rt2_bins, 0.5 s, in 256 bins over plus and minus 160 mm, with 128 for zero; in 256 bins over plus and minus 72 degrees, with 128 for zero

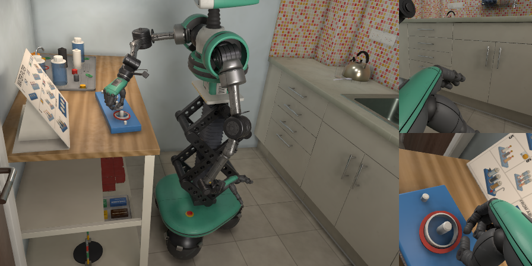R 481 107 897, 1 1 -100, 78 63 1, 0, tips 18 37 106, 19 57 108, 6 43 75, -10 40 66, -22 39 59. L -112 351 566, -77 31 -56, 61 63 -48, 96, tips 15 12 123, 21 -106 124, 4 -106 125, -13 -107 122, -28 -104 102. Base. Camera 579 1476 1532, -31 -83 -47, -95 28 12

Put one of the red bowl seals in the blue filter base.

0 129 127 119 128 128 128 255 128 128 128 128 128 128 128 128 128 128 128 128 128 128 128 128 128 128 128 128 128 0 128 128 128 128 128 128 128 128 128 128 128 128 128 128 128 128 128 128
